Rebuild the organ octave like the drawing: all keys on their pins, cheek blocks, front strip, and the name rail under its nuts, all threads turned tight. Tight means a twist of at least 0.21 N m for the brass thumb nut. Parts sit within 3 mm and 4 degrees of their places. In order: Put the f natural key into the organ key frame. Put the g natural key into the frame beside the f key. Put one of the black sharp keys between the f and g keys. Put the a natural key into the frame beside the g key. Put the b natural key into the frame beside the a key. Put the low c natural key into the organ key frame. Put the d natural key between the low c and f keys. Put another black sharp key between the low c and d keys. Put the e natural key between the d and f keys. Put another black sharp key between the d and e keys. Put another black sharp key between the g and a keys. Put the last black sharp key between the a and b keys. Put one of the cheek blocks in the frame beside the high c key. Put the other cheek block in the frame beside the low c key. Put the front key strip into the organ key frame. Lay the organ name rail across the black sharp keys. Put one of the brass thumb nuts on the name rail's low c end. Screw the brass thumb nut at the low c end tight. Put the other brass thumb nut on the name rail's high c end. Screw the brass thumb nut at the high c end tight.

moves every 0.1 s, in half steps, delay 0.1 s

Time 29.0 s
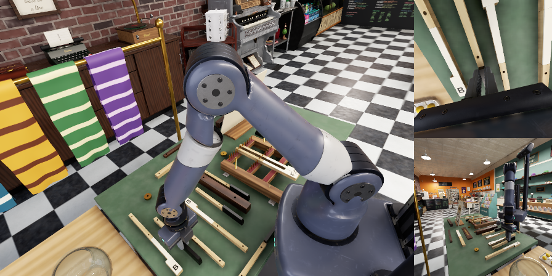C538 R471674335501600500567499574010e502536335

R508434507
R516410516
R537410536
R559426558
R576450574
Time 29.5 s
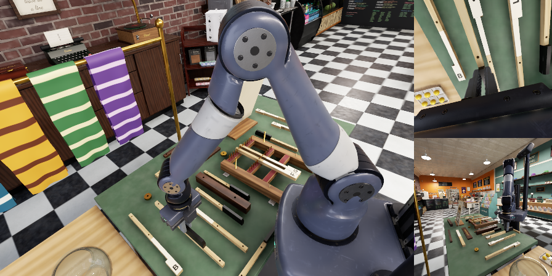C538 R478653342501600500567500574010e520521339

R584472583
R584488583
R588490585
R588492585
R588492585
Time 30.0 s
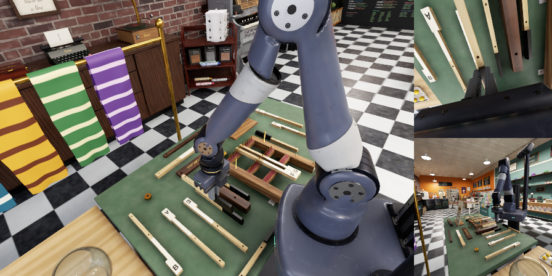C538 R502648365500600499567500574010e536513351

R586492584
R587490587
R589490588
R587492587
R588492585
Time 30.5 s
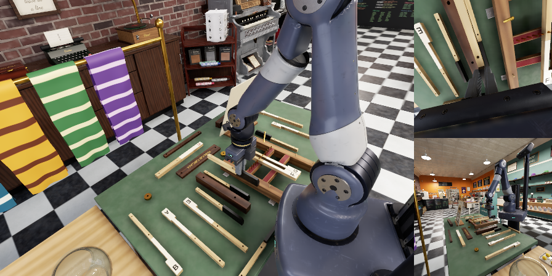C538 R525646388500600499567501574010e549511360

R588490585
R586490584
R586494584
R576508577
R562524562
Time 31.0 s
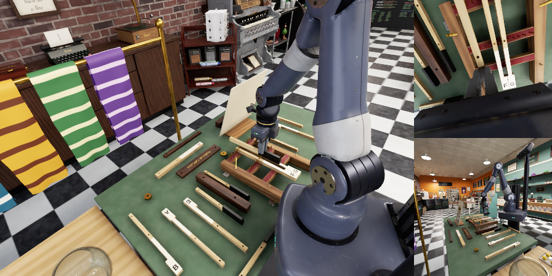C538 R547645410500600499567501574010e560513370

R541542541
R521554523
R509546509
R502530501500502500500
R500514500
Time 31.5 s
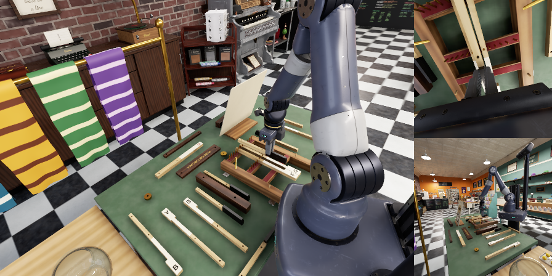C538 R553656416500600499567501574010e561519383

R500506500500500500500
R500500500
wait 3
R498500499
hold
R499498497
hold
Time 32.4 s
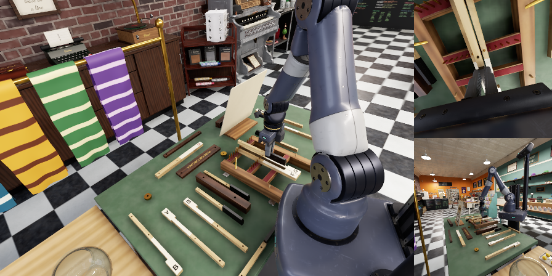C538 R553656416500600499567501574010e560520383

hold
R500500500
R500506500
R498516499
R498524499
R498530499
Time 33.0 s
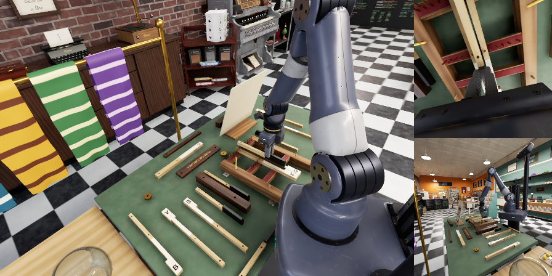C538 R553659416500600499567501574010e559522386

R500530500
R501526498
R501516498
R500506500
hold
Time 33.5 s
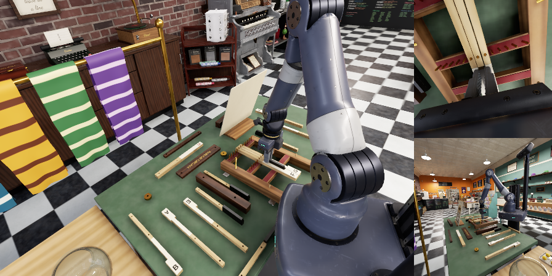C538 R553665416500600499567501574010e558525391

hold
R501500498500500500510
R501500498500500500508
hold
hold
R498492499
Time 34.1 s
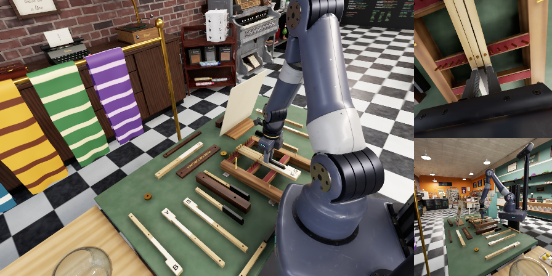C538 R553665415500600499567501574018e558526391

R498476499
R494450494500500500506
R483424486
R461434467
R433472443
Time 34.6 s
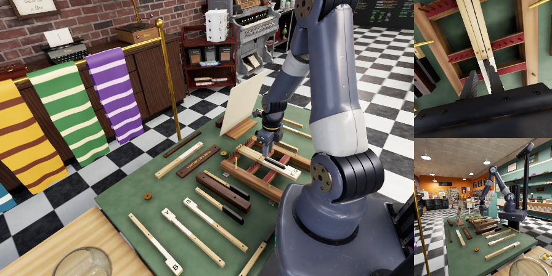C538 R548652412500600499567501574024e558516377

R413506426
R407522421
R408526419
R409526420
R408528422
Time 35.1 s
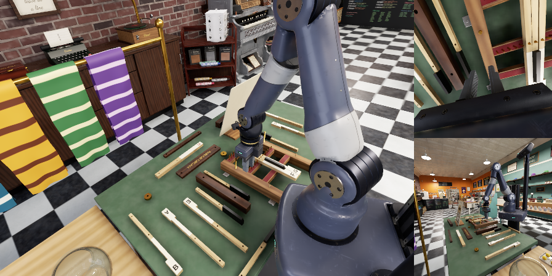C538 R525656391501600499567500574024e542517370

R408528419
R408526422
R408526422
R410526423
R411526421
